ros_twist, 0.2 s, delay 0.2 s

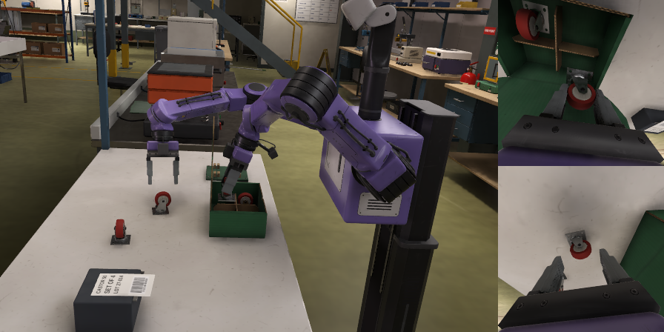R 627 -129 95, -5 34 -94, -99 -15 0, 68. L 430 2 143, 34 1 -94, -1 100 1, 49. Base. Camera 466 1190 626, -7 -94 -33, -100 6 7

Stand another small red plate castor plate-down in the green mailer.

right_twist: {linear: {x: 0.000, y: 0.000, z: 0.000}, angular: {x: 0.00, y: 0.00, z: 0.00}}
right_gripper: {position: 0.068}
left_twist: {linear: {x: -0.004, y: 0.000, z: 0.003}, angular: {x: 0.00, y: 0.00, z: 0.00}}
left_gripper: {position: 0.039}
cmd_vel: {linear: {x: 0.000, y: 0.000}, angular: {z: 0.00}}
